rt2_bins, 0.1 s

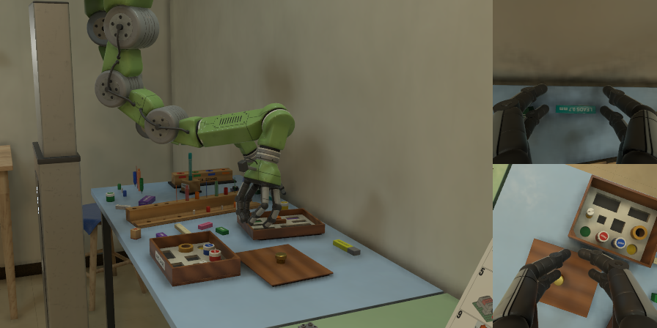R 302 -507 128, -31 -13 -94, -39 92 0, 10, tips 18 -13 147, 18 13 147, -18 29 147, -18 -31 147. L 627 54 28, 51 0 -86, -1 -100 0, 84, tips 18 50 147, 18 -50 147, -18 -50 147, -18 50 147. Base. Camera -248 -1771 572, 38 90 -21, 92 -39 1

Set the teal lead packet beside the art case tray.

0 128 128 128 128 128 128 235 128 128 128 128 128 128 128 128 128 128 128 128 128 128 128 128 128 128 86 128 128 128 128 128 128 128 128 128 128 128 128 128 128 128
